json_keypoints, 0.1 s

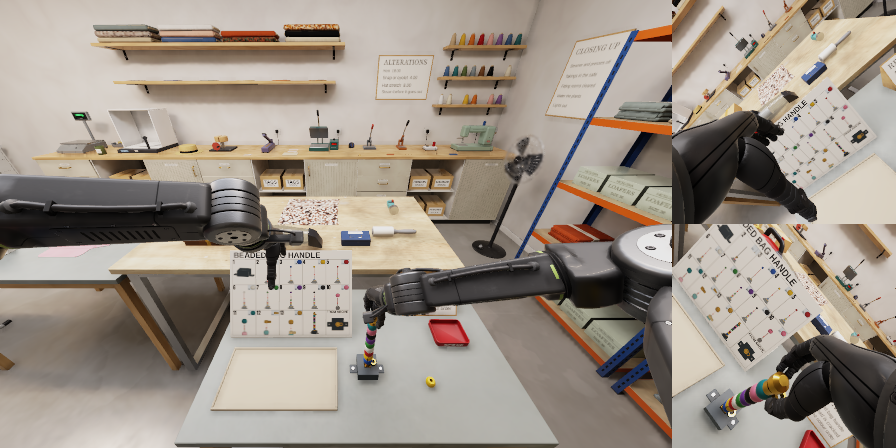R 506 -108 251, -2 0 -100, 97 24 -2, 32, tips 12 17 105, 20 62 105, 5 62 105, -8 34 55, -18 33 50. L 502 111 424, 0 0 -100, -100 0 0, 81, tips 13 10 103, 18 -89 104, 3 -90 105, -11 -90 102, -24 -88 86. Base. Camera 144 -4 735, 86 -2 -51, -2 -100 0
{"right": {"points": [508.9, -107.4, 371.0, 481.1, -114.0, 251.6, 531.8, -101.2, 250.5], "thumb": [12.3, 16.8, 104.6], "index": [19.7, 61.8, 104.9], "middle": [5.0, 61.6, 105.1], "ring": [-8.5, 34.0, 55.3], "little": [-17.9, 33.3, 49.6]}, "left": {"points": [501.9, 110.6, 544.3, 451.3, 110.8, 424.4, 551.9, 110.9, 424.1], "thumb": [12.7, 10.4, 103.3], "index": [17.7, -89.1, 104.2], "middle": [3.4, -89.6, 105.2], "ring": [-10.5, -90.1, 102.1], "little": [-23.6, -87.9, 85.7]}, "base": [0.0, 0.0, 0.000]}

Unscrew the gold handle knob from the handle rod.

{"right": {"points": [508.2, -106.6, 372.3, 483.5, -96.1, 252.4, 532.3, -115.8, 252.2], "thumb": [12.0, 17.0, 104.6], "index": [19.6, 61.9, 104.9], "middle": [5.0, 61.6, 105.0], "ring": [-8.5, 33.6, 54.4], "little": [-17.5, 33.3, 49.8]}, "left": {"points": [502.0, 112.2, 544.0, 451.5, 112.2, 424.1, 552.1, 112.3, 423.9]}, "base": [0.2, 0.0, 0.000]}
